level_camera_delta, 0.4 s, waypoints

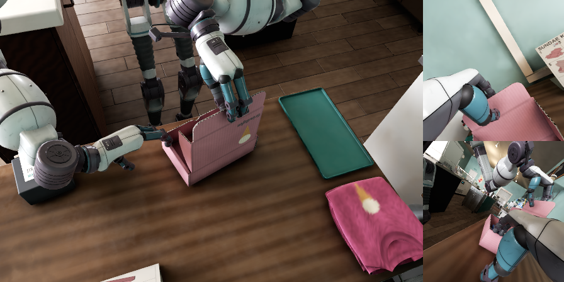R -145 771 460, 38 90 23, 76 -45 47, 100, tips 21 -2 153, 30 117 154, 6 120 155. L 65 574 458, 25 89 -39, -49 46 74, 15, tips 21 -39 153, 30 -77 154, 6 -72 155. Base. Camera 835, 4 84 55, 100 -4 0

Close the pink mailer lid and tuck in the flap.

R500506501499500503485t500500500i500500500m500491501 L498500501494500496485t500492500i500507500m500508500 B500500500
